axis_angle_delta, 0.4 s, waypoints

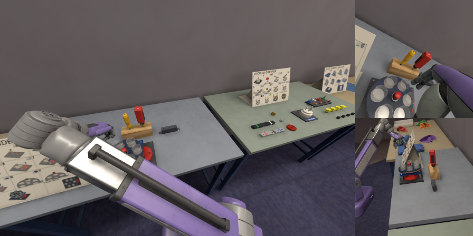R 345 437 251, -1 -1 -100, 97 -24 -1, 70, tips 15 3 122, 24 89 123, 7 88 123, -9 31 78, -19 32 70. Base. Camera 38 166 644, 74 -6 -67, -8 -100 0

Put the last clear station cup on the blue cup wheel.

position: 0.0 0.1 2.7; rotation: -0.04 0.00 1.00 1.4; gripper: 8.2; thumb: 0.0 -0.5 0.0; index: 0.0 0.6 -0.1; middle: 0.0 0.6 0.0; ring: 0.0 0.0 -0.1; little: 0.1 0.0 0.1
